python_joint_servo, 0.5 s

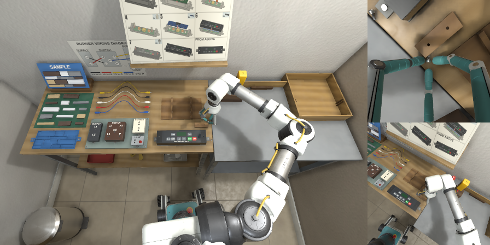R joints 86 52 -82 94 -96 91 -149, 551 -228 12, 1 0 -100, 98 19 1, 17, tips 0 -15 199, 13 7 199, -13 8 199. Torso joints 300. Camera 105 -17 954, 43 -6 -90, -15 -99 0
arm.servo_j([1.496, 0.906, -1.439, 1.642, -1.675, 1.584, -2.601])
arm.gripper.move(0.017)
arm.move_thumb(0.000, -0.015, 0.199)
arm.move_index(0.013, 0.007, 0.199)
arm.move_middle(-0.013, 0.008, 0.199)
torso.move(0.300)

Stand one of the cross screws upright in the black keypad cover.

arm.servo_j([1.493, 0.905, -1.441, 1.640, -1.677, 1.581, -2.602])
arm.gripper.move(0.004)
arm.move_thumb(0.000, -0.008, 0.199)
arm.move_index(0.007, 0.004, 0.199)
arm.move_middle(-0.007, 0.004, 0.199)
